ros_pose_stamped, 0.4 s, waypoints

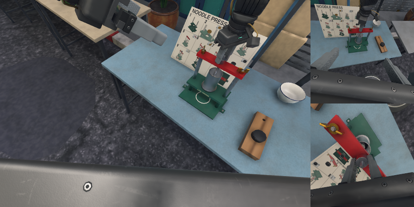R 577 -232 280, 0 0 -100, -46 89 0, 27. L 402 42 512, 38 -67 -64, -86 -50 2, 110. Base. Camera 119 5 669, 52 3 -85, 6 -100 0
right_pose: {position: {x: 0.5766, y: -0.2318, z: 0.2796}, orientation: {x: -0.235, y: 0.972, z: 0.001, w: 0.002}}
right_gripper: {position: 0.0269}
left_pose: {position: {x: 0.4022, y: 0.0419, z: 0.5117}, orientation: {x: 0.787, y: -0.449, z: 0.363, w: 0.217}}
left_gripper: {position: 0.1100}
base: {forward: 0.0000, left: 0.0000, turn_left: 0.000}

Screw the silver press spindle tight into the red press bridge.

right_pose: {position: {x: 0.5753, y: -0.2326, z: 0.2795}, orientation: {x: -0.194, y: 0.981, z: -0.001, w: 0.001}}
right_gripper: {position: 0.0000}
left_pose: {position: {x: 0.4014, y: 0.0410, z: 0.5122}, orientation: {x: 0.787, y: -0.450, z: 0.363, w: 0.217}}
base: {forward: 0.0001, left: 0.0000, turn_left: 0.000}
